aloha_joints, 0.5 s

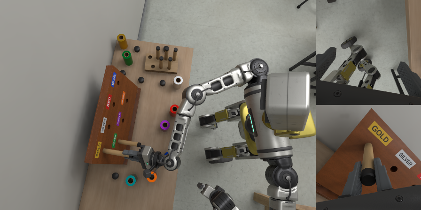R joints 95 -12 -102 57 28 -82 40, 651 59 279, 91 -27 -31, 9 -61 79, 21. L joints 84 79 -77 136 95 -96 104, 299 280 182, 0 0 -100, 73 -68 0, 110. Torso joints 407. Base. Camera 512 80 1228, -3 -23 -97, -99 13 0
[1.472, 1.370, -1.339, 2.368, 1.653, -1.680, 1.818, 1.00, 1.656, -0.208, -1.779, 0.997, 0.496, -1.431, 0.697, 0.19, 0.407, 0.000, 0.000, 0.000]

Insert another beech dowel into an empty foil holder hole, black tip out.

[1.471, 1.364, -1.341, 2.360, 1.652, -1.680, 1.816, 1.00, 1.636, -0.216, -1.783, 0.926, 0.487, -1.372, 0.677, 0.09, 0.407, 0.000, 0.000, 0.000]
